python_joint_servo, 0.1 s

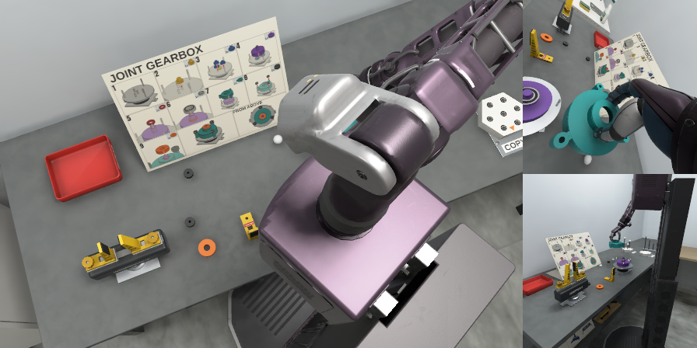R joints 22 96 -88 124 -46 -12 105, 239 -314 219, 0 0 -100, 84 55 0, 45, tips 12 8 104, 20 66 105, 5 65 105, -8 35 47, -18 35 43. Torso joints 927. Base. Camera 25 157 1207, 22 -23 -95, -73 -69 0
arm.servo_j([0.378, 1.679, -1.543, 2.164, -0.805, -0.207, 1.834])
arm.gripper.move(0.045)
arm.move_thumb(0.012, 0.008, 0.104)
arm.move_index(0.020, 0.066, 0.105)
arm.move_middle(0.005, 0.065, 0.105)
arm.move_ring(-0.008, 0.035, 0.047)
arm.move_little(-0.018, 0.035, 0.043)
torso.move(0.927)
base.move(0.000, 0.000, 0.000)

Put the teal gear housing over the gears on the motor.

arm.servo_j([0.276, 1.653, -1.523, 2.270, -0.731, -0.240, 1.578])
arm.gripper.move(0.030)
arm.move_thumb(0.014, 0.031, 0.101)
arm.move_index(0.019, 0.053, 0.103)
arm.move_middle(0.005, 0.054, 0.102)
arm.move_ring(-0.008, 0.034, 0.048)
